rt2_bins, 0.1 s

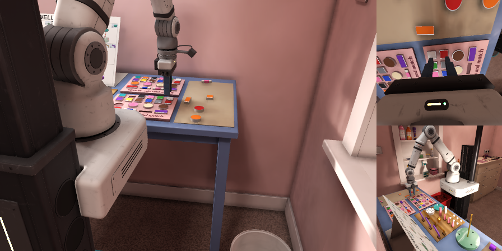R 498 -83 837, -1 0 -100, -100 -7 1, 29. Base. Camera -483 -346 1229, 87 16 -47, 20 -98 2

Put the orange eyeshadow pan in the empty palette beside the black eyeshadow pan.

0 138 112 128 128 128 126 179 128 128 128
